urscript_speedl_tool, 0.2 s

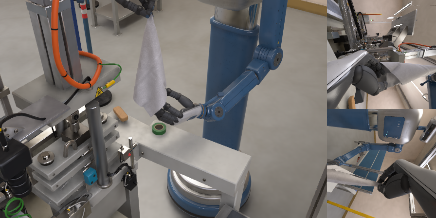R -62 545 1199, 62 50 -61, 72 -4 70, 0, tips 22 67 173, 31 81 179, 6 66 175, -18 70 173, -39 73 155. L -17 892 1196, -79 -56 26, 37 -9 93, 24, tips 22 -44 176, 30 -89 178, 5 -89 178, -18 -90 173, -39 -93 155. Camera 1087, 0 63 78, 100 1 0

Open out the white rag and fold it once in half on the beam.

speedl(in_tool([0.000, 0.000, 0.000, 0.00, 0.00, 0.00]), a=5) # right
rq_move(255) # right
set_thumb([0.000, 0.000, 0.000]) # right
set_index([0.000, 0.000, 0.000]) # right
set_middle([0.000, 0.000, 0.000]) # right
set_ring([0.000, 0.000, 0.000]) # right
set_little([0.000, 0.000, 0.000]) # right
speedl(in_tool([0.000, 0.000, 0.000, 0.00, 0.00, 0.00]), a=5) # left
rq_move(211) # left
set_thumb([0.000, 0.000, 0.000]) # left
set_index([0.000, 0.000, 0.000]) # left
set_middle([0.000, 0.000, 0.000]) # left
set_ring([0.000, 0.000, 0.000]) # left
set_little([0.000, 0.000, 0.000]) # left
